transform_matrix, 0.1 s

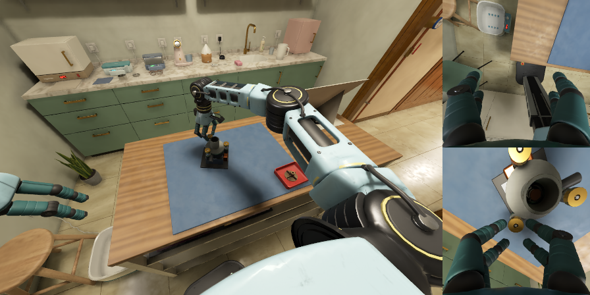R 615 -225 115, 0 0 -100, -52 85 0, 29, tips 18 -22 131, 19 23 131, -19 19 130, -19 -20 130. L 352 213 296, 0 0 -100, 0 -100 0, 112, tips 19 66 131, 19 -66 131, -19 -66 131, -19 66 131. Base. Head -28 47. Camera 125 -37 577, 60 -33 -73, -47 -88 0
right matrix: -0.852 -0.524 0.001 0.615 -0.524 0.852 -0.003 -0.225 0.001 -0.003 -1.000 0.115; gripper: 0.029; thumb: 0.018 -0.022 0.131; index: 0.019 0.023 0.131; middle: -0.019 0.019 0.130; ring: -0.019 -0.020 0.130
left matrix: 1.000 0.001 -0.002 0.352 0.001 -1.000 0.000 0.213 -0.002 0.000 -1.000 0.296; gripper: 0.112; thumb: 0.019 0.066 0.131; index: 0.019 -0.066 0.131; middle: -0.019 -0.066 0.131; ring: -0.019 0.066 0.131
base: 0.000 0.000 0.000
head: -0.494 0.812

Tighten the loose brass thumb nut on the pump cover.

right matrix: -0.608 -0.794 0.001 0.611 -0.794 0.608 -0.002 -0.220 0.001 -0.002 -1.000 0.115; thumb: 0.018 -0.023 0.131; middle: -0.019 0.022 0.131; ring: -0.019 -0.022 0.130
head: -0.491 0.812
